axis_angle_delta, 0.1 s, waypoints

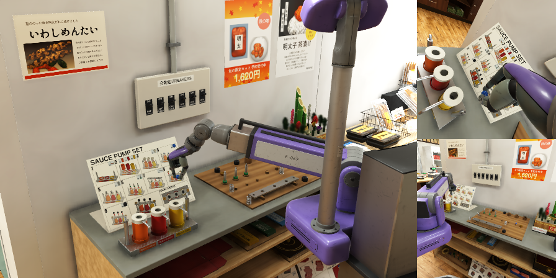R 456 495 212, 0 -1 -100, 69 73 -1, 0, tips 16 36 122, 16 60 122, 7 32 70, -8 28 64, -17 31 57. Base. Camera -939 933 925, 86 -35 -36, -38 -92 0

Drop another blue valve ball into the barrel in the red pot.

position: -3.1 4.8 -0.9; rotation: 0.07 0.08 0.99 2.8; thumb: 0.2 1.7 -0.6; index: 0.2 -1.2 -0.3; middle: 0.0 0.0 0.0; ring: 0.0 0.0 -0.1; little: 0.0 0.0 0.1
base: 0.0 0.0 0.0
